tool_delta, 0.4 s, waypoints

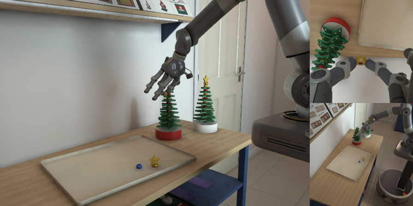R 48 189 1249, -33 88 33, -71 0 -70, 17, tips 0 -22 176, 30 95 176, 0 18 178, -30 95 176. Base. Camera 482, 0 20 98, 100 1 0

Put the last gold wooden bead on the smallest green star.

R433432484500499500485t500505498i500499501m500492497r500499500 B500500500
